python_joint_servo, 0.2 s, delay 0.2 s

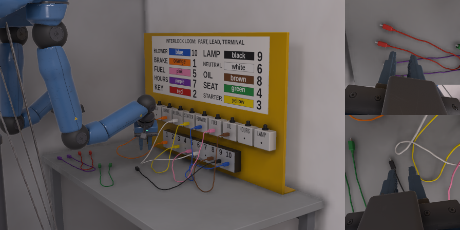R joints -5 5 106 25 -95 -54, 506 -89 115, 21 43 -88, 90 -44 0, 24. L joints 19 -12 132 7 -107 -26, 375 290 135, 25 -4 -97, -17 -98 0, 24. Torso joints 774. Base. Camera -449 -1723 596, 55 82 -18, 83 -56 -2
right.servo_j([-0.079, 0.095, 1.845, 0.429, -1.663, -0.936])
right.gripper.move(0.024)
left.servo_j([0.337, -0.214, 2.304, 0.129, -1.863, -0.460])
left.gripper.move(0.024)
torso.move(0.774)
base.move(0.000, 0.000, 0.000)

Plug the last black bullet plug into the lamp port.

right.servo_j([-0.172, 0.093, 1.675, 0.445, -1.553, -1.103])
